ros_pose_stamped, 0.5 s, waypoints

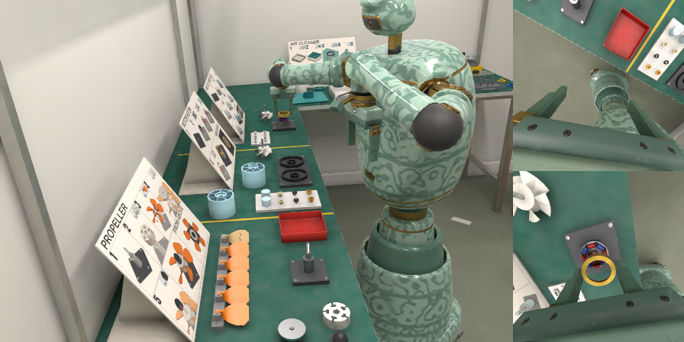R 194 -744 80, -1 1 -100, -95 30 1, 57. L 291 191 260, 0 0 -100, 0 -100 0, 110. Base. Camera 821 1161 716, -22 -88 -42, -96 27 -7
right_pose: {position: {x: 0.1938, y: -0.7441, z: 0.0800}, orientation: {x: -0.590, y: 0.807, z: 0.006, w: 0.001}}
right_gripper: {position: 0.0567}
left_pose: {position: {x: 0.2911, y: 0.1908, z: 0.2603}, orientation: {x: 1.000, y: 0.000, z: -0.001, w: 0.001}}
left_gripper: {position: 0.1100}
base: {forward: 0.0000, left: 0.0000, turn_left: 0.000}

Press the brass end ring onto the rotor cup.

right_pose: {position: {x: 0.1927, y: -0.7591, z: 0.0672}, orientation: {x: -0.590, y: 0.807, z: 0.000, w: 0.000}}
right_gripper: {position: 0.0469}
left_pose: {position: {x: 0.2914, y: 0.1912, z: 0.2601}, orientation: {x: 1.000, y: 0.000, z: -0.001, w: 0.000}}
